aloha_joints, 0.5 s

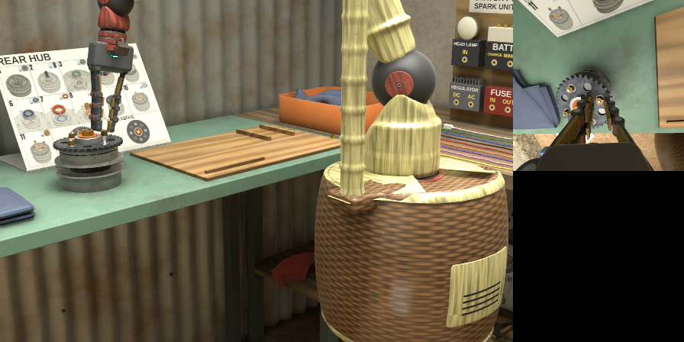R joints -36 22 21 78 16 57 31, 530 444 971, -10 22 -97, -8 -97 -21, 21. Torso joints 152. Base. Camera -975 1071 1306, 79 -55 -27, -57 -82 -1
[-0.628, 0.392, 0.369, 1.355, 0.284, 0.988, 0.544, 0.16, 0.152, 0.000, 0.000, 0.000]

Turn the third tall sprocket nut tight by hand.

[-0.630, 0.377, 0.405, 1.325, 0.278, 0.998, -0.632, 0.16, 0.152, 0.000, 0.000, 0.000]
